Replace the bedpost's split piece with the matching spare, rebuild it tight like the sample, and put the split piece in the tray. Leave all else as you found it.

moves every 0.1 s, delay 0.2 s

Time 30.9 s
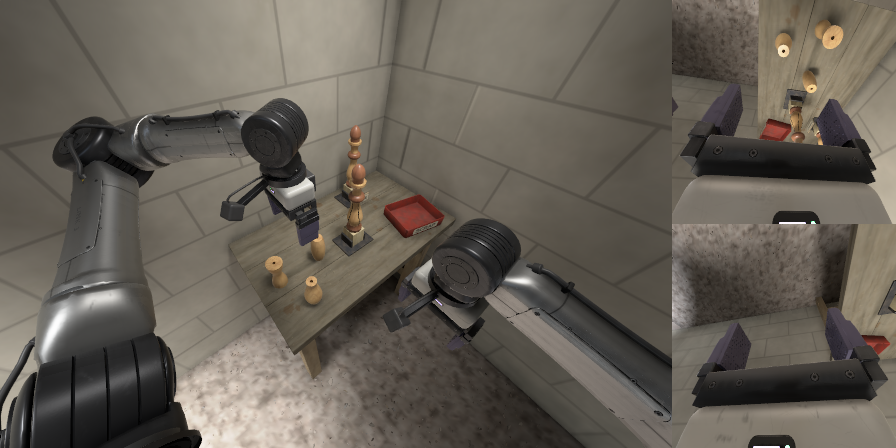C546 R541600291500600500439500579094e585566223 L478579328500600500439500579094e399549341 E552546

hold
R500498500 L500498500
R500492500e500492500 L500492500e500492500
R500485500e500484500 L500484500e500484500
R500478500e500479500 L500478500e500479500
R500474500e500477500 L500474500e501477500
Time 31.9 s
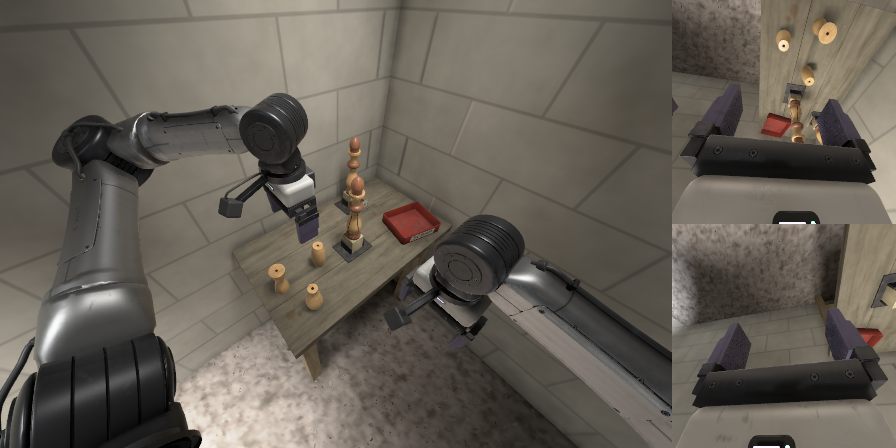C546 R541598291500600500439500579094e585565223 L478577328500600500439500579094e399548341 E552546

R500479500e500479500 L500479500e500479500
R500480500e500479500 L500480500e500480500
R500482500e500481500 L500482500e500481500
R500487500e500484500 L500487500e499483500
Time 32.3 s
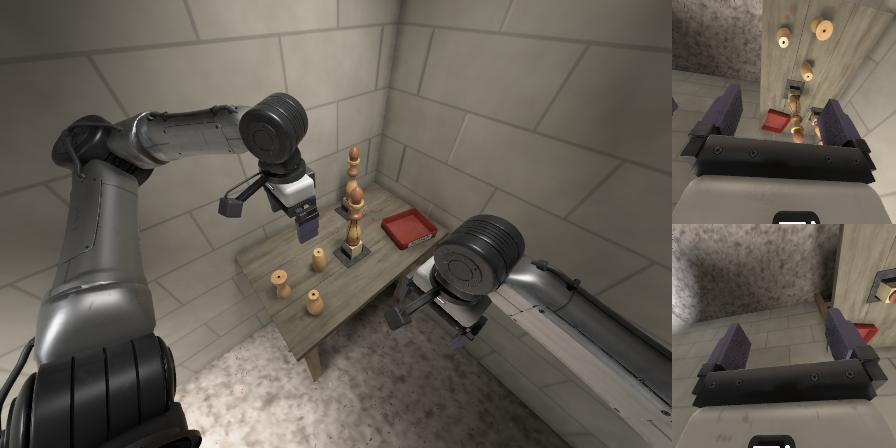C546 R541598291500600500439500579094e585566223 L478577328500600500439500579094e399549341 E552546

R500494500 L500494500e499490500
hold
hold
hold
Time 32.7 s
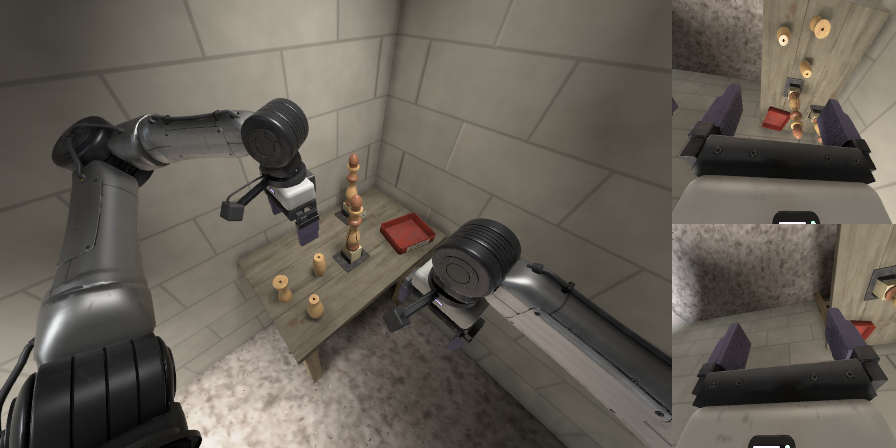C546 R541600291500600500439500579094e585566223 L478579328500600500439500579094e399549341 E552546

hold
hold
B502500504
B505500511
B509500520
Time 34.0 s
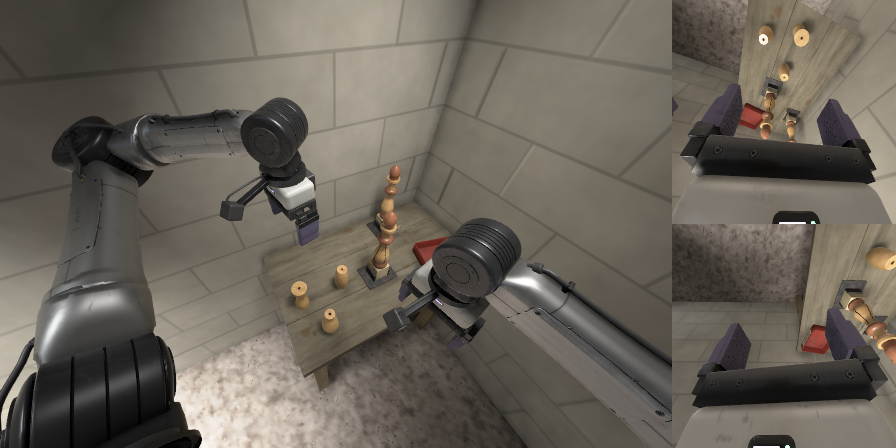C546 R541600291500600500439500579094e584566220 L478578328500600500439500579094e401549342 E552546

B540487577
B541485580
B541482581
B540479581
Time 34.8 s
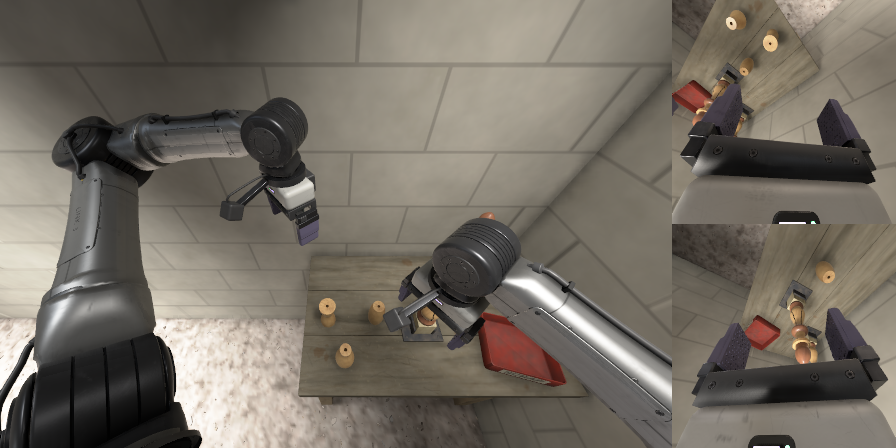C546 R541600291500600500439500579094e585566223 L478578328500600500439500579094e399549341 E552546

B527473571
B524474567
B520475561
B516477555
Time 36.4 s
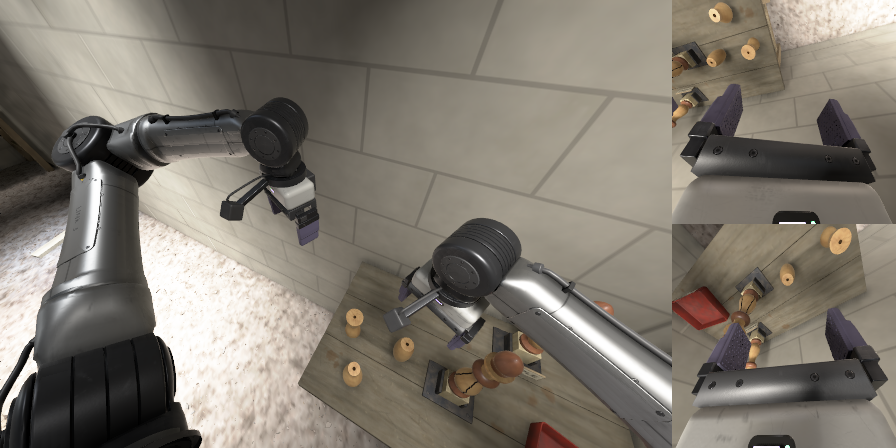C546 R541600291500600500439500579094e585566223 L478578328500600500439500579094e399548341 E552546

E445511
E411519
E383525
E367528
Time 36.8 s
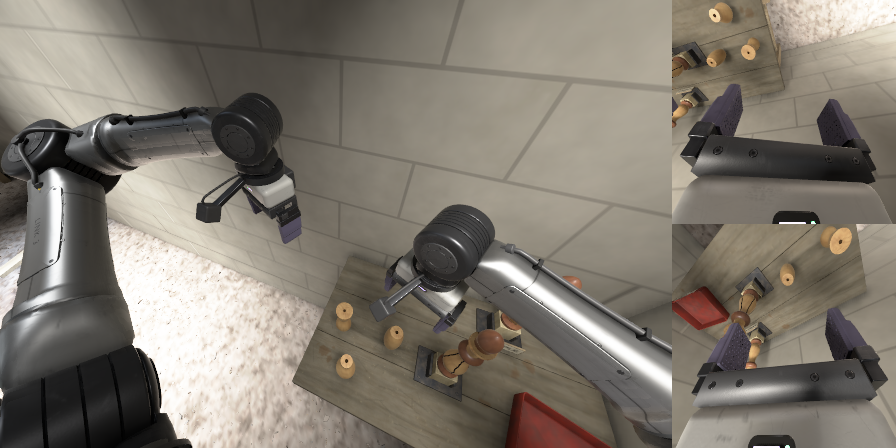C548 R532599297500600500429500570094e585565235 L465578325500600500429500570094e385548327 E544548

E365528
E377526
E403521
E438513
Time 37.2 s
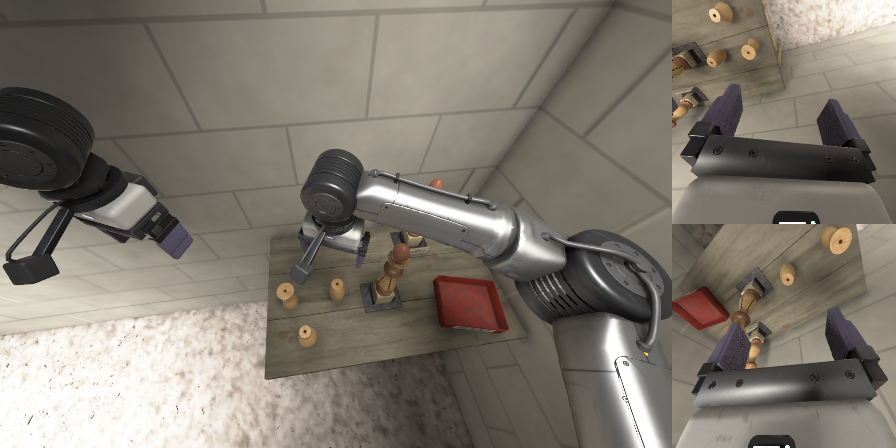C555 R488597306500600500401500515094e567563288 L417576290500600500401500515094e351546245 E508555

hold
hold
hold
hold
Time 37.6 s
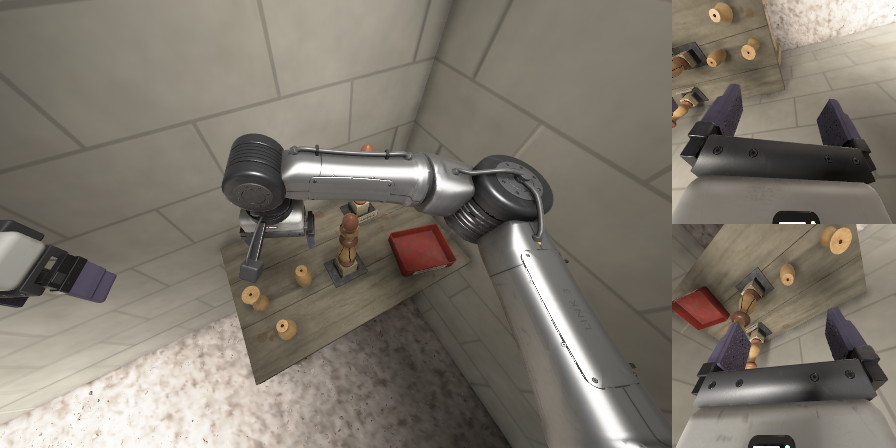C558 R473596303500600500400500494094e554562301 L407575273500600500400500494094e352545215 E496558

hold
hold
R506501504500506500500 L507506503502506499500
R514503510500514500500 L515514508504514497500
R523505516500526500500 L524521512507523495500
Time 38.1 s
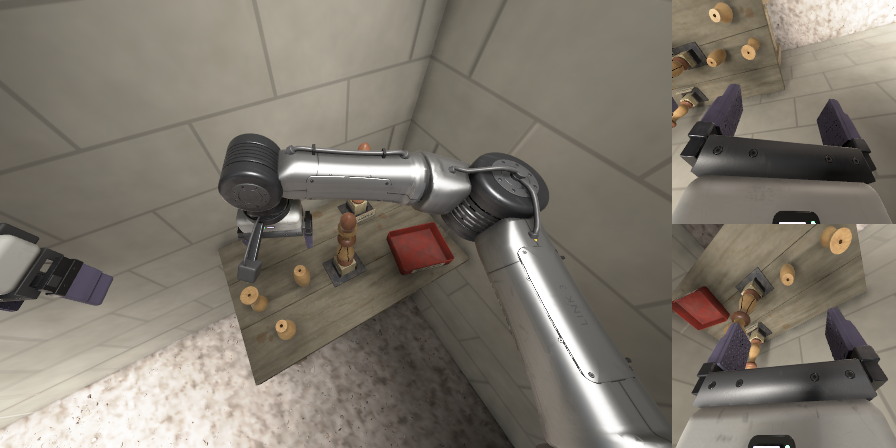C558 R473596304499600500400499497094e555562302 L408576273501600501400501497094e352545214 E496558

R528506520500538500500 L531526515510531495497
R530506521500545500500 L535531517514539495500
R531507522500549500500 L537533519517545495496e504500517
R532507522500551500500 L538532519521548497500
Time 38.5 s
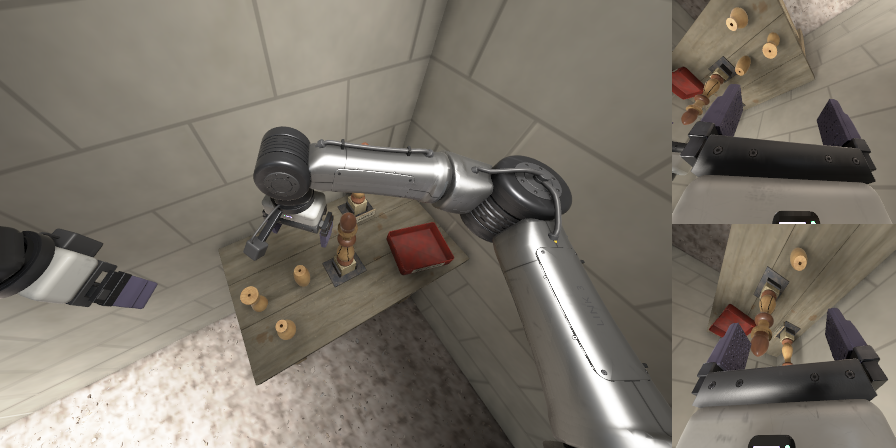C558 R483598310500600500408500539094e562563302 L418585278509599511406505533093e352545218 E496558

R531506522500551500500e528499496 L537530518524548499500
R531506521500548499500e525499496 L535529517526547502500e504508520
R530506521500542499500 L534528517528546504500e506505523
R523505517500530500500 L532526517530544506497
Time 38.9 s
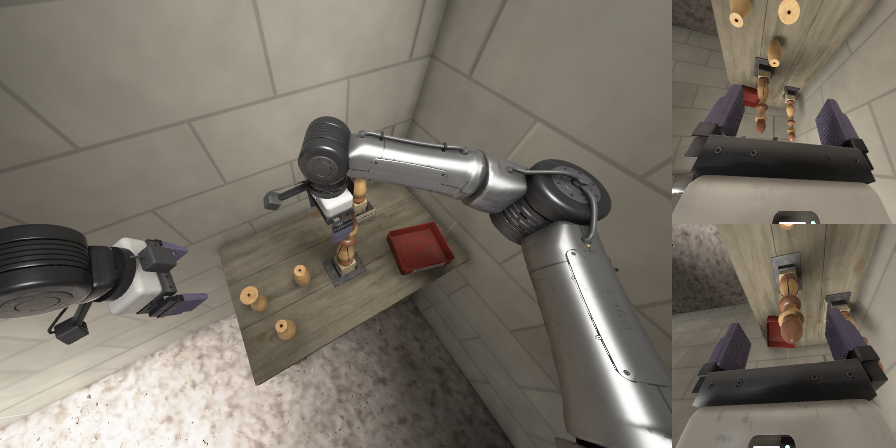C558 R497600320500600500460500592094e574564301 L434598286526592529450487586090e354546226 E496558

R516504512500519500500 L532527517532542509500
R508501505501509500500 L532526516534540511500
R503500502 L532526516535539512500
R500500500500500500500 L531525516537536514500
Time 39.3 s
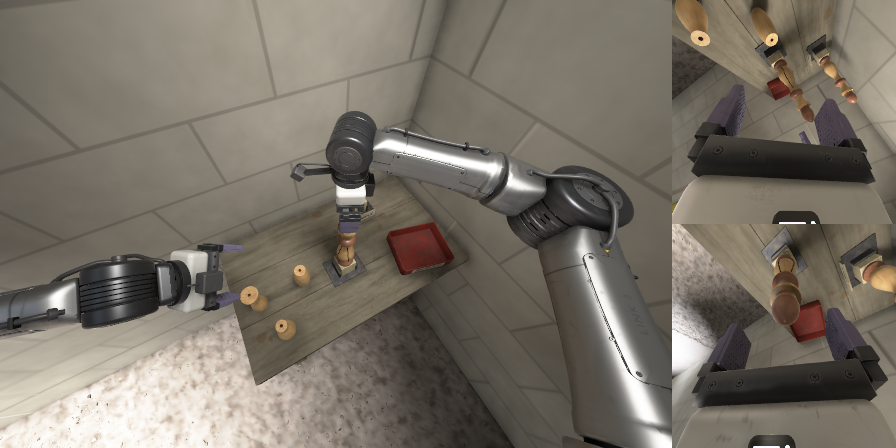C558 R506603326500600500501500600094e583566299 L450612294543576548520440577087e359552241 E496558

L532526516538533516497
L533526516540530518500
L533527517542528519500
L534528517543525520500e526538531
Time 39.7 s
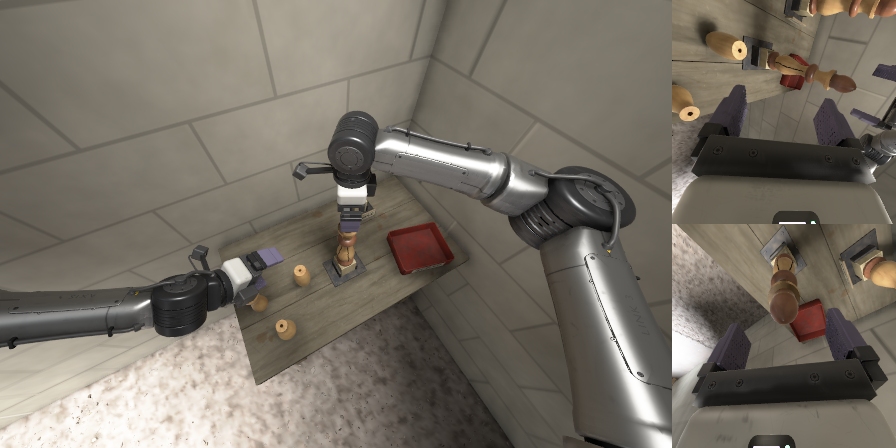C558 R506603326500600500501500600094e583566299 L463622300554560559559423524084e363561252 E496558

L536530518544522521500
L538532519544519522500
L538533519542515521497
L536531517536510518500e542533526
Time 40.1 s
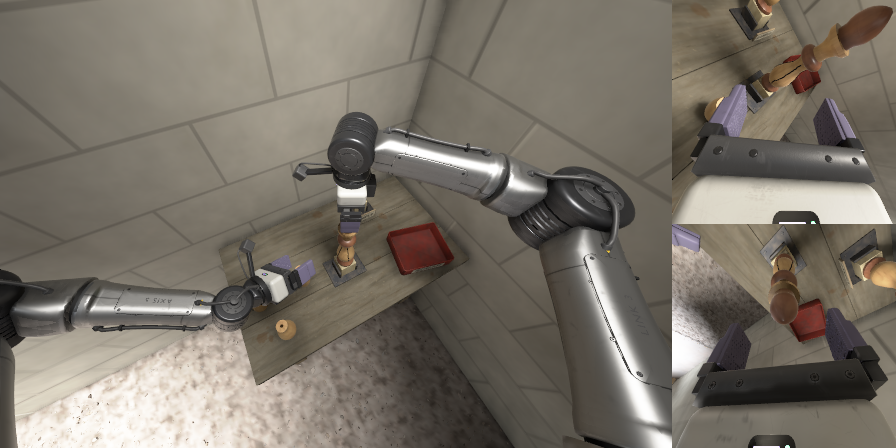C558 R506604326500600500501500600094e583566299 L478635308563536569576452455084e375578265 E496558

L532528515527507514496
L525522512515503508500
L517516508505501503500
L509509504
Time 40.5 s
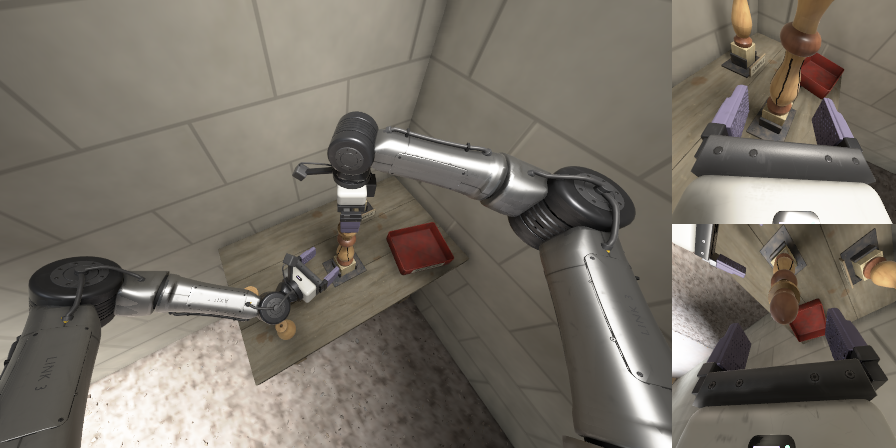C558 R506603326500600500501500600094e582566299 L494648315567518572573499432080e395595277 E496558

L502503502
hold
hold
hold
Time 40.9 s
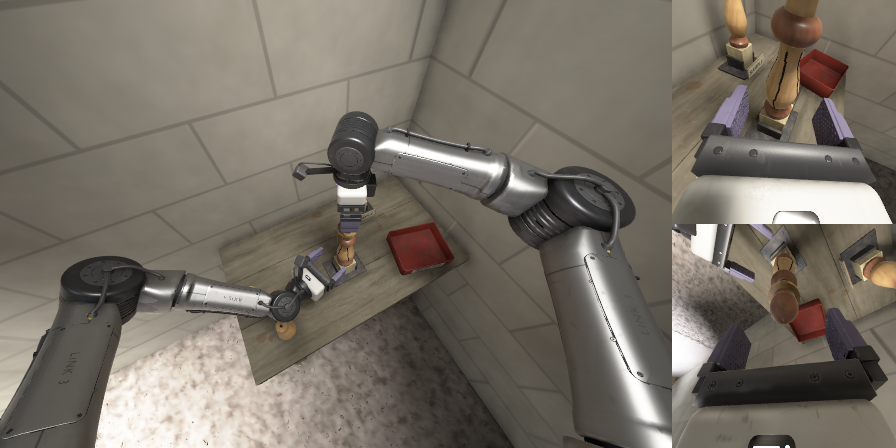C558 R506603326500600500501500600094e583566299 L496651316567518572573500432080e398597278 E496558

R500506500500500500491 L504501505
R500513500500500500479 L509503510
R500517500 L515505516
R500518500500500500468 L519506519500500500494
R500521500 L519507520e523505509
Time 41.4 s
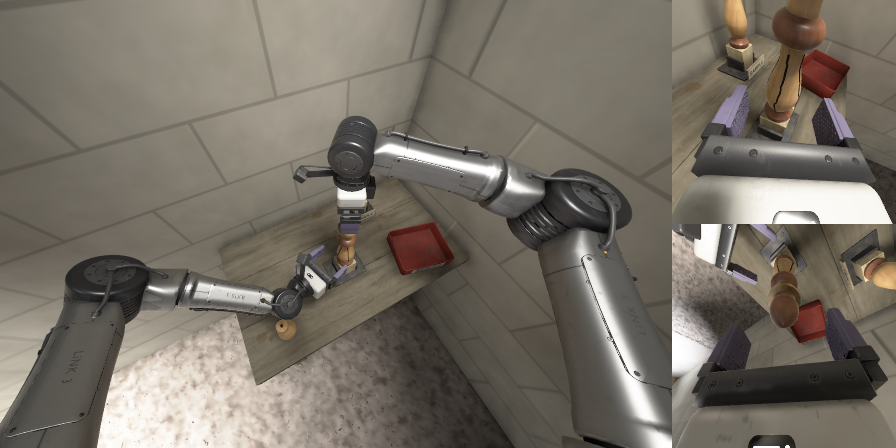C558 R506607326500600500501500600090e583568299 L499652319567517572573500432080e402598280 E496558

R500523500500500500480 L517507519500500500491e522504508
R500521500 L514506516e518503506
R500516500 L510504511
R500509500 L505502505
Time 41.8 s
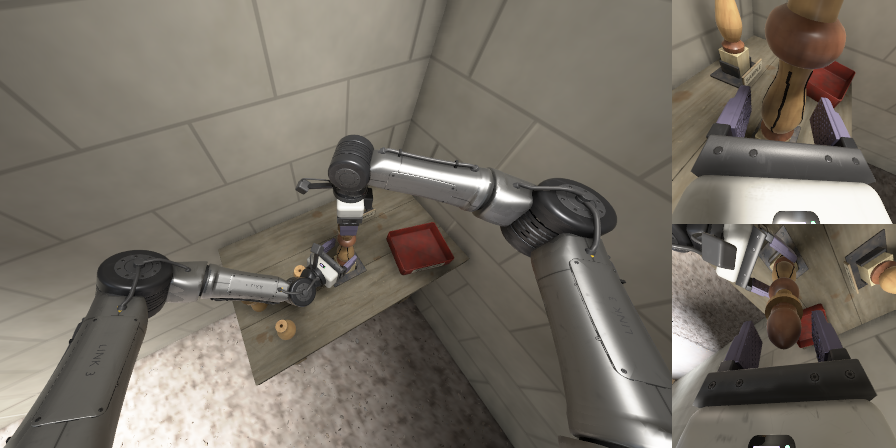C558 R506615326500600500501500600058e583572299 L506654327567517572573500432071e409599282 E496558

hold
hold
R500500500500500500460 L500500500500499500460
R500500500500500500460 L500500501500499500460
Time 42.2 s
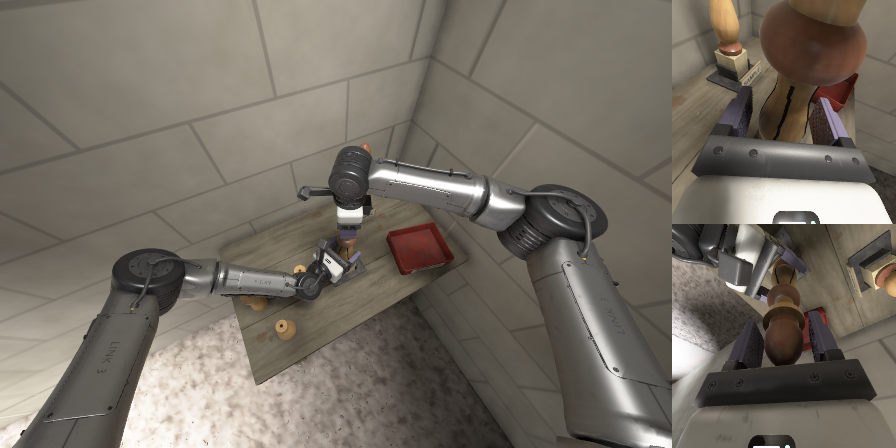C558 R506620326500600500501500600056e583575299 L509655330567517572573500432071e412600283 E496558

R500500500500500500460 L500500500500500500460
R500500500500500500460 L500500500
R500500500500500500460 L500500500500500500460
R500500500500500500490 L500500501500500500460
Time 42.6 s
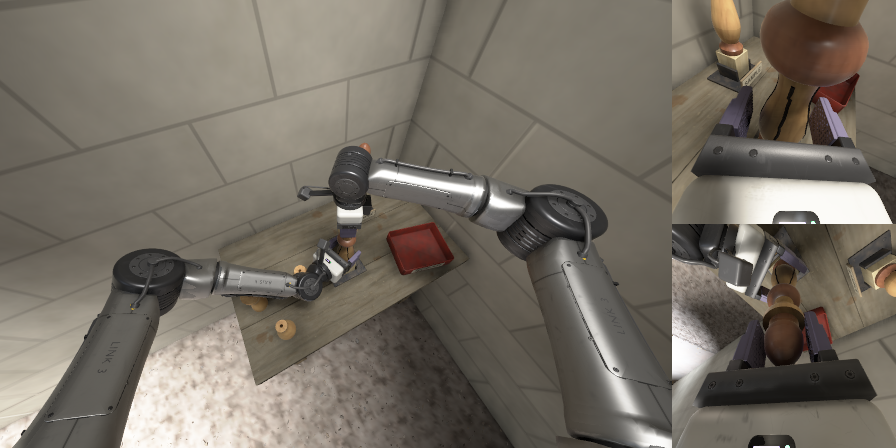C558 R506620326500600500501500600044e583575299 L509655330567517572573500432066e412600283 E496558

R500500500500500500490 L499500501500500500490
R500500500500500500490 L499500501500500500490
L499500501500500500490
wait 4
R500500500500475500500
R500500500500451500500
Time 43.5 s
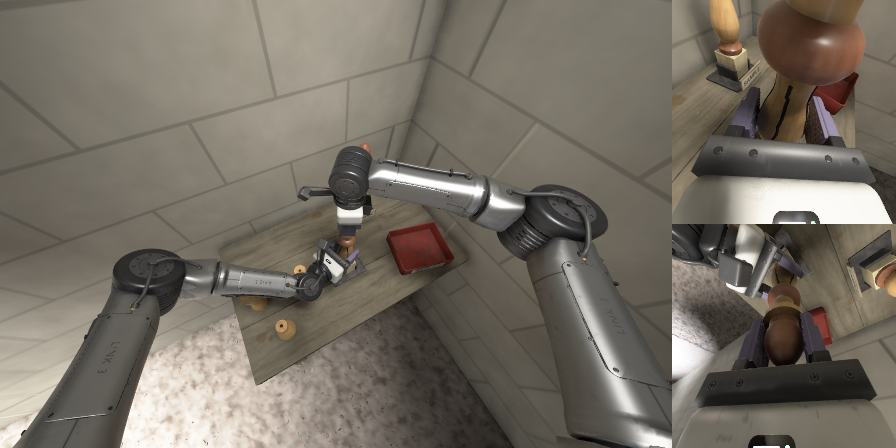C558 R506620326500600500501500600040e583575299 L509655329567517572573500432055e413600283 E496558

R500500500500442500500e501496500
R500500501500441500500
R500500501500440500500
R499500501500440500500e501495500
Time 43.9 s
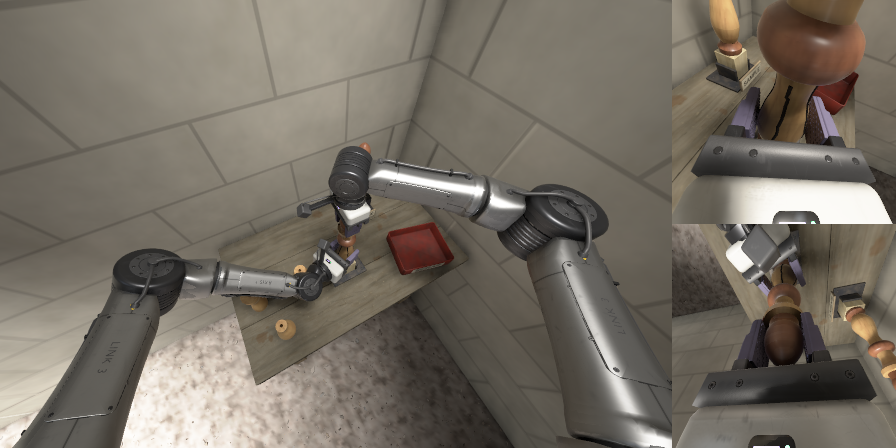C558 R506620326500600500437500578040e583574299 L509655329567517572573500432055e412600283 E496558

R499500501500441500500
R499500501499441500500
R499500501499441500500
R499500501500441500500
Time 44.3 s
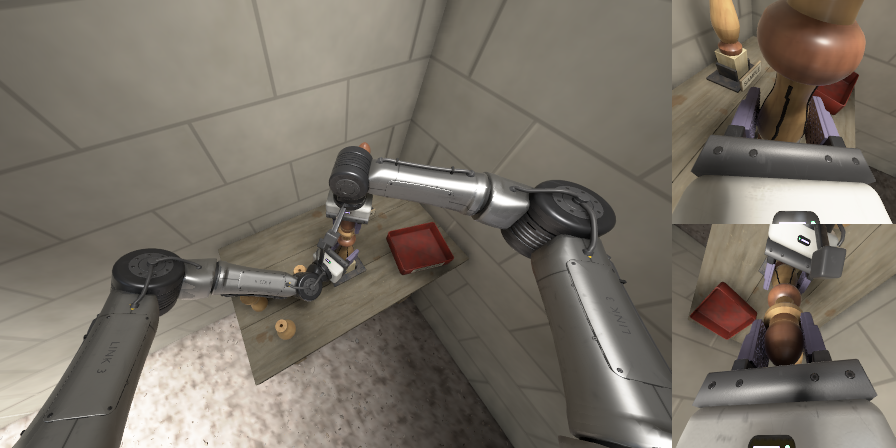C558 R506619326500600500400500499040e583572299 L509655329567517572573500432055e412600283 E496558

R498500501500441500500e500496500
R498500501500440500500
R498500501500440500500
R498500501500441500500
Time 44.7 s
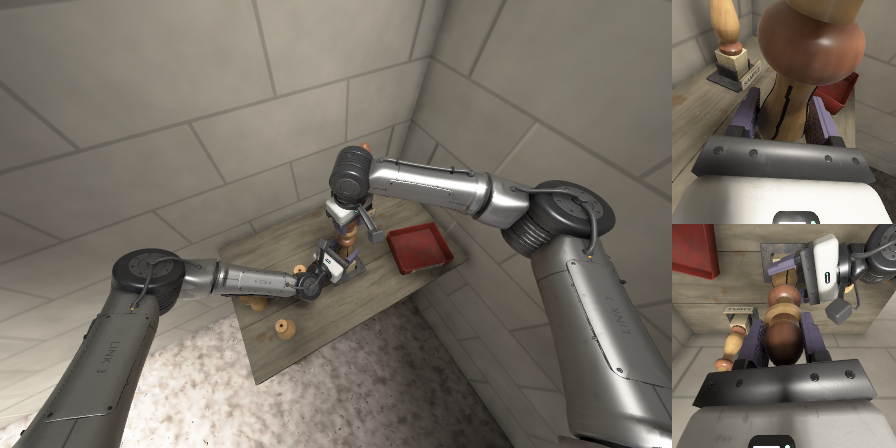C558 R506620326500600500429500430040e583572299 L509656329567517572573500432055e412600283 E496558

R498500500500441500500e498496501
R498500500499440500500
R498500500499440500500
R498500500499441500500
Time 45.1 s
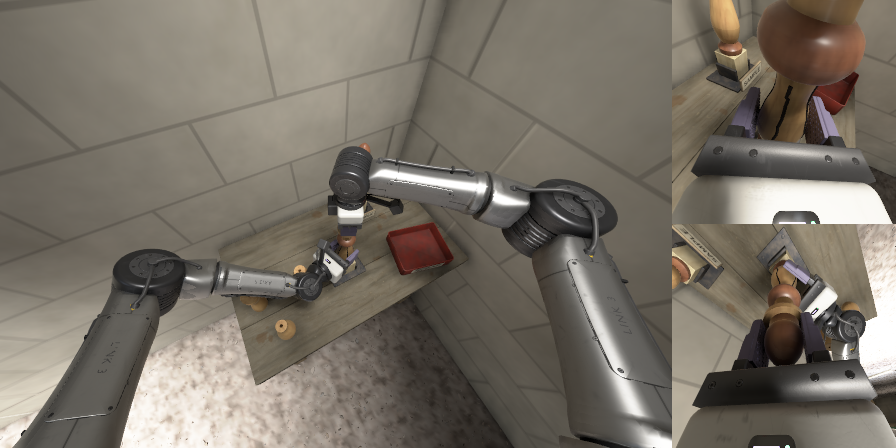C558 R506619326500600500522500402040e583570299 L509655329567517572573500432055e412600283 E496558

R498500500499441500500e500496500
R498500499499441500500
R498500499499441500500
R499500499499440499500
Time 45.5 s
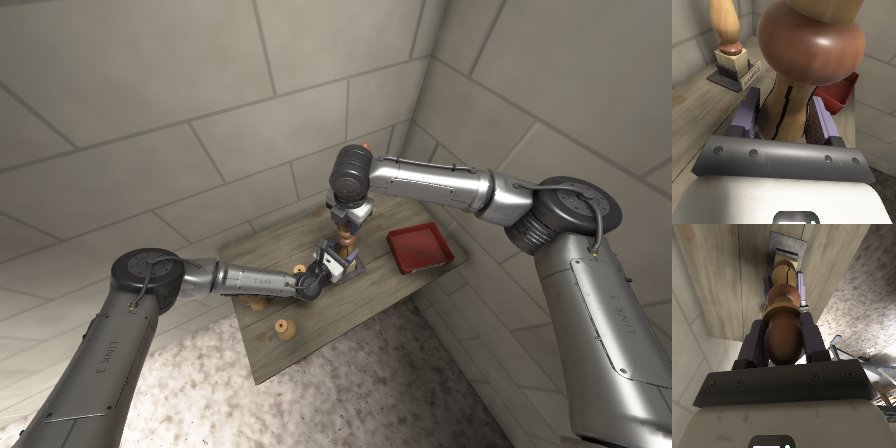C558 R506619327500600501584500446040e583570299 L509655329567517572573500432055e412600283 E496558

R499500499499440499500e497497501
R499500499499441499500
R499500499500441499500
R499500499500444500500
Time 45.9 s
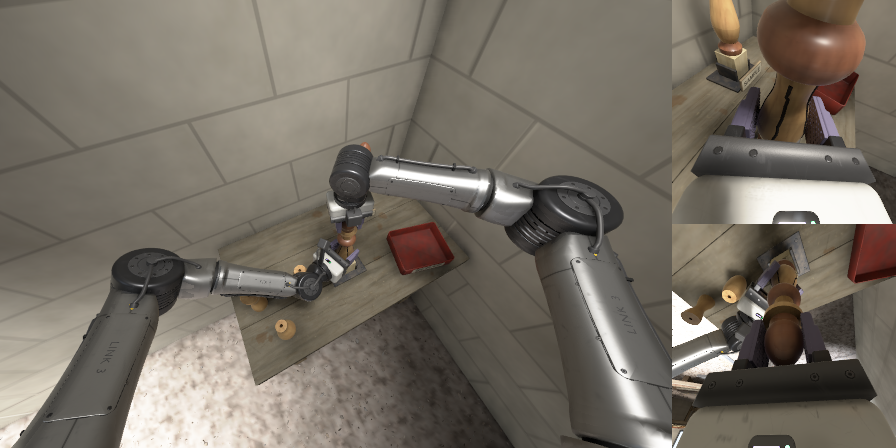C558 R506619326500600500591500542040e583569299 L509655329567517572573500432055e412600283 E496558

R500500500500465500500e500497500
R500500500500488500500
R500500500500498500500
hold
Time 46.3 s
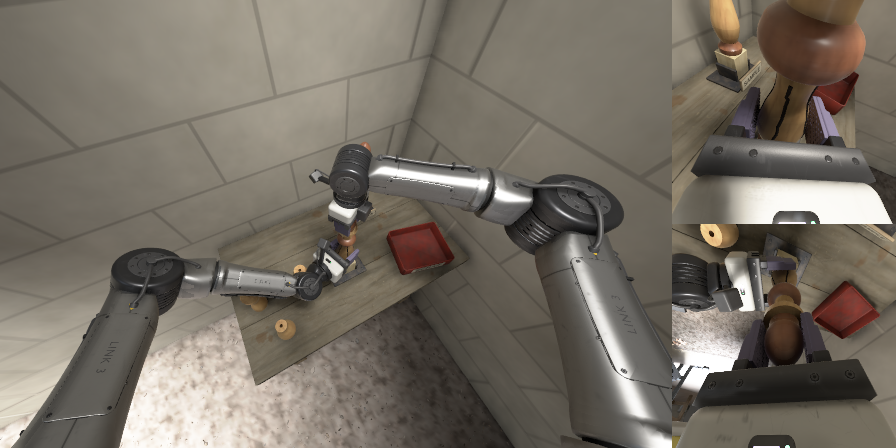C558 R506619326500600500549500587040e583569299 L509655329567517572573500432055e412600283 E496558

hold
R500500500500500500511
hold
hold
hold
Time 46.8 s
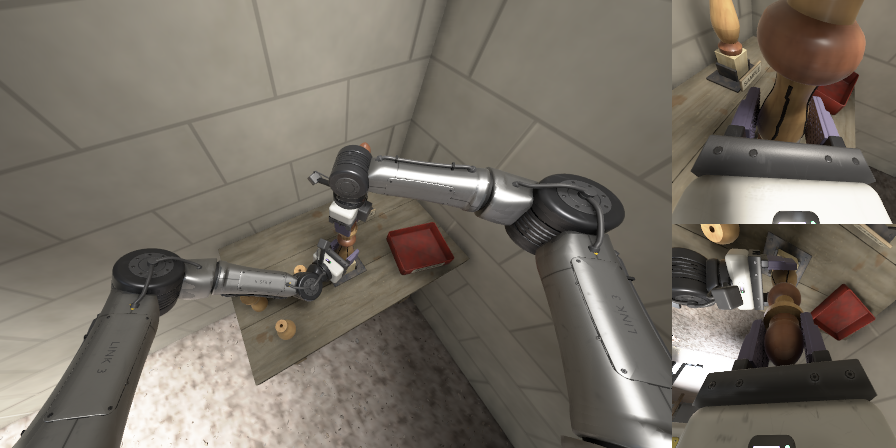C558 R506619326500600500547500588040e583569299 L509655329567517572573500432055e412600283 E496558

R499500500500504500500
R499500500500523500500
R500500500500544500500
R500500500500554500500
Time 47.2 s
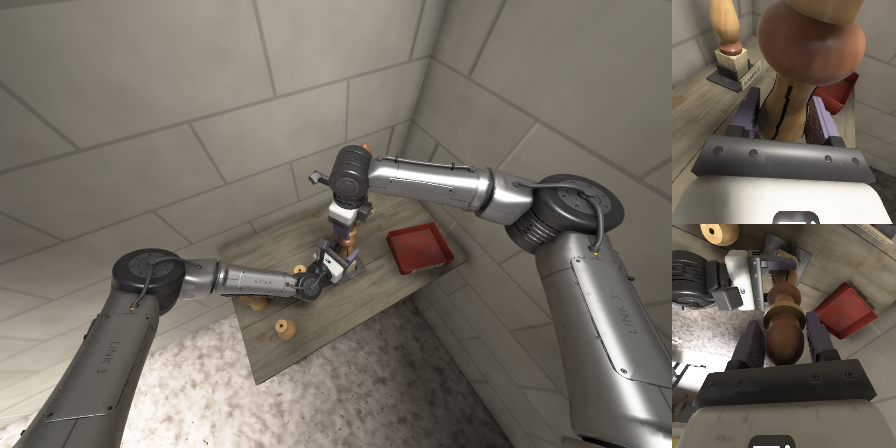C558 R506619326500600500553500585051e583569299 L509655330567517572573500432055e412600283 E496558

R499500500501555500500e500499500
R499499500501555500500
R500499501500555500500
R500500501500556500500e500500500
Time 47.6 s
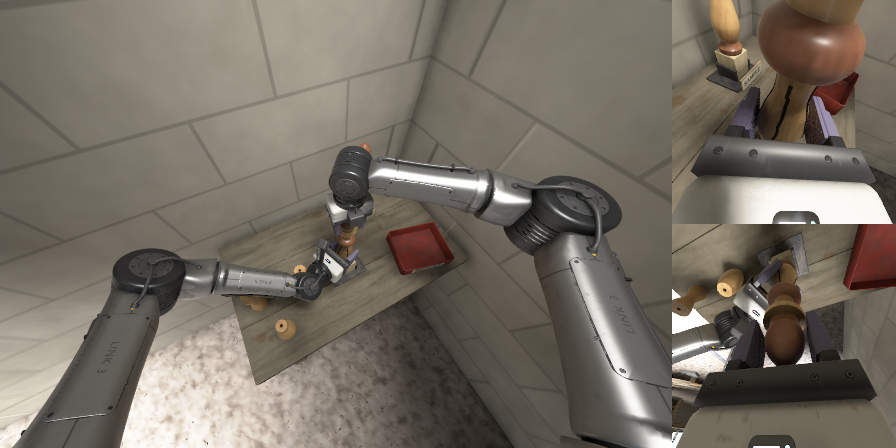C558 R506619326500600500599500511051e583570299 L509656330567517572573500432055e412600283 E496558

R500500500500556500500
R499500500500555500500
R499500500500555500500
R500500500500555500500e500500500
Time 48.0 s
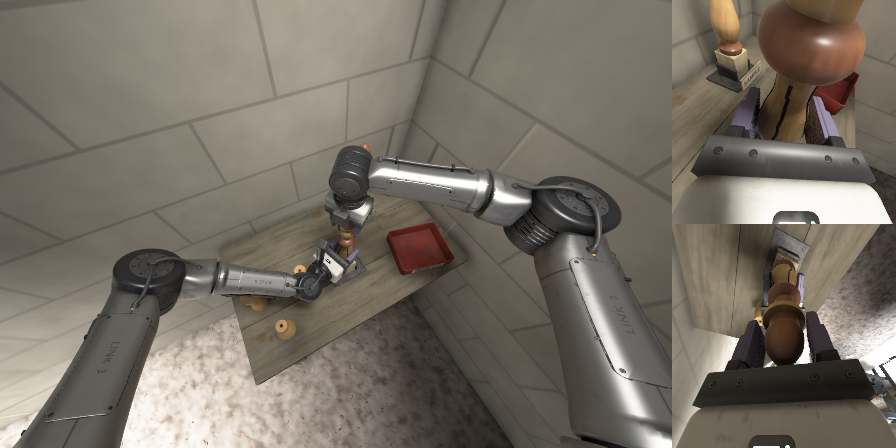C558 R506619326500600500581500442051e583570299 L509655330567517572573500432055e412600283 E496558

R500500500500555500500
R500500500500556500500
R499500500500556500500e500501500
R500500500500555500500
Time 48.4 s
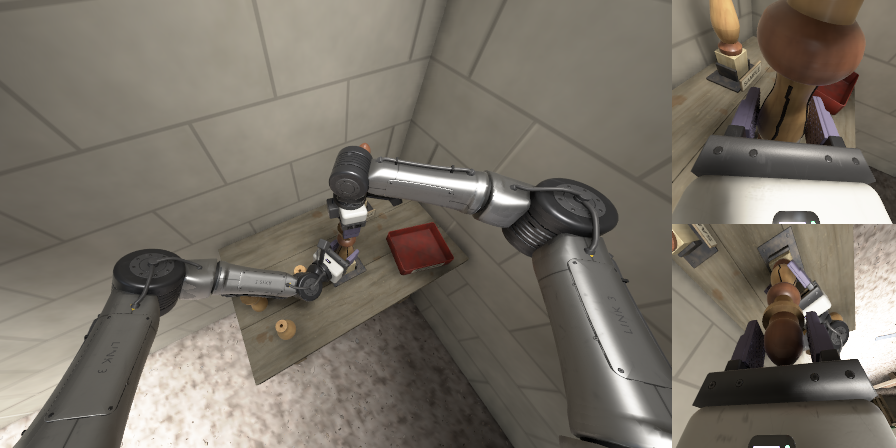C558 R506620326500600500501500400051e583572299 L509656330567517572573500432055e412600283 E496558

R500500501500555500500
R500500500500555500500e500500500
R499500500500555500500
R499500500500555500500
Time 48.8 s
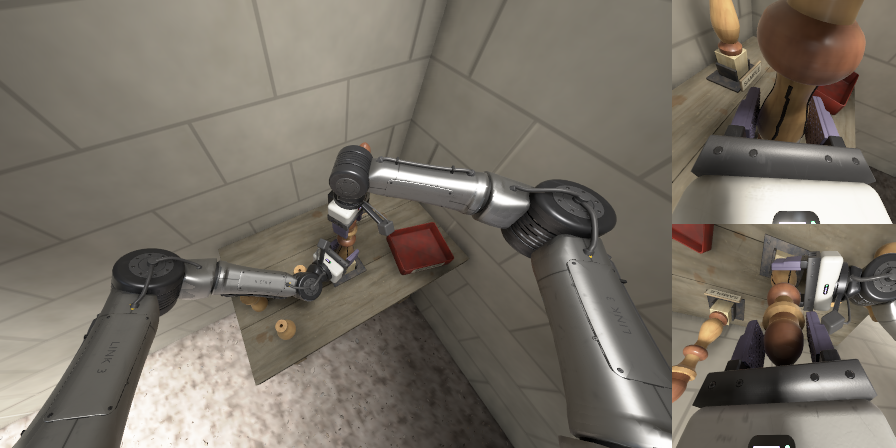C558 R506619326500600500427500432051e583572299 L509655330567517572573500432055e412600283 E496558

R500500500500556500500e500501500
R500500500500556500500
R500500501500555500500
R499500500500555500500e500500500
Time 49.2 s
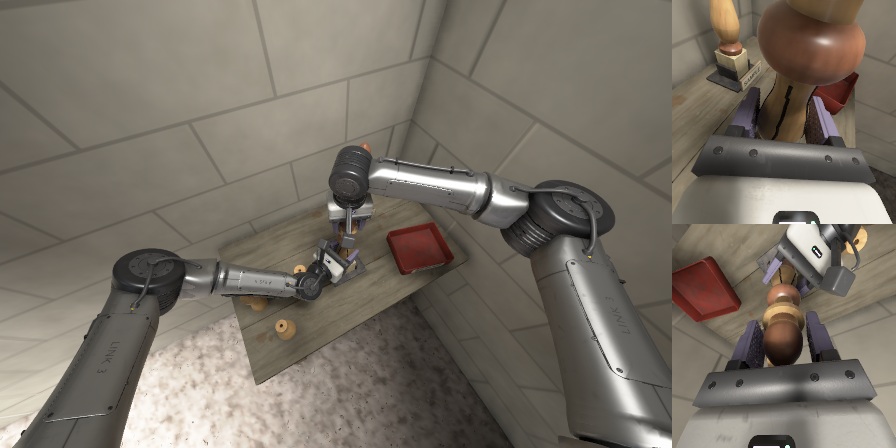C558 R506619326500600500400500498051e583572299 L509655330567517572573500432055e412600283 E496558

R499500500500552500460
R500499500500532500460
R500500500500511500460
hold
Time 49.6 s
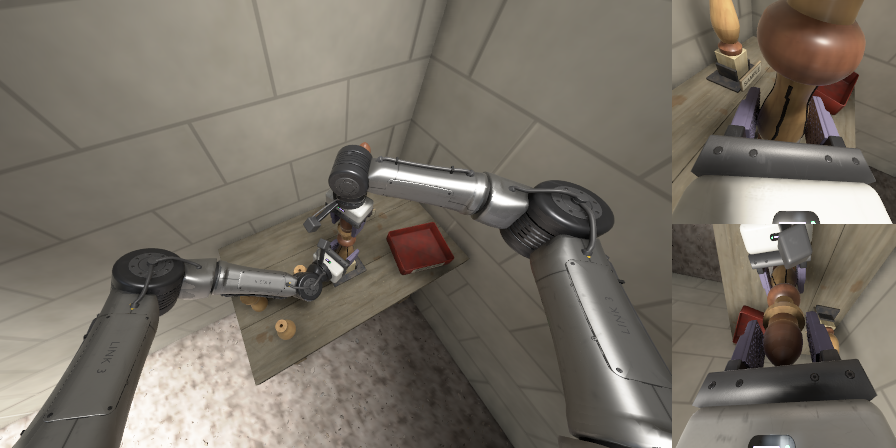C558 R506619326500600500427500568051e583573299 L509655329567517572573500432055e412600283 E496558

hold
hold
hold
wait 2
R500500500500500500460
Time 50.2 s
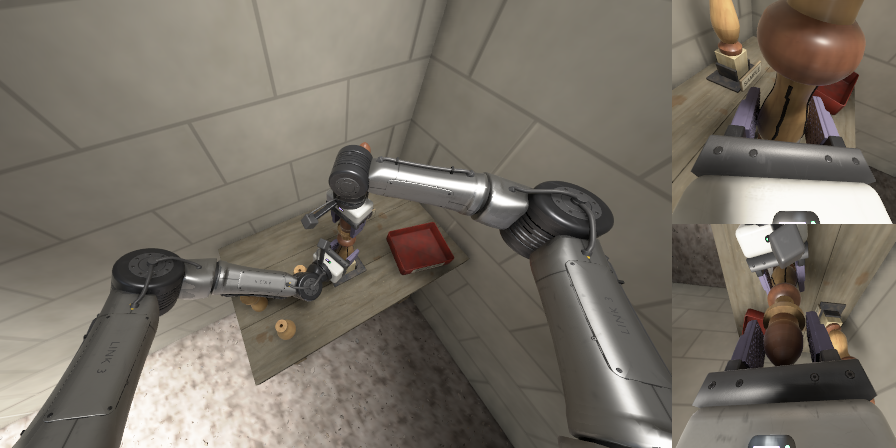C558 R506619326500600500430500571047e583573299 L509655330567517572573500432055e412600283 E496558

R499500501500500500490
R499500501500500500490
R499500501500496500490
R499500501500477500500
R499499501500456500500
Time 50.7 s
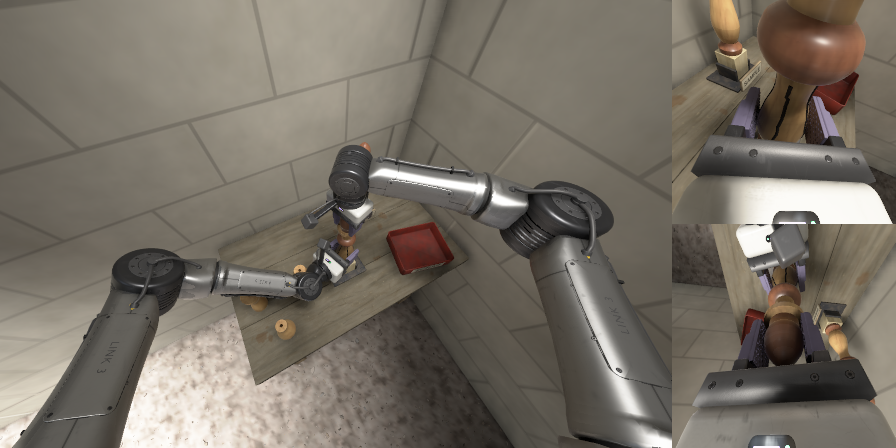C558 R506619326500600500430500571040e583573299 L509655330567517572573500432055e412600283 E496558

R499499501500447500500
R499499501500445500500e501494500
R499499501500444500500
R499499501500443500500
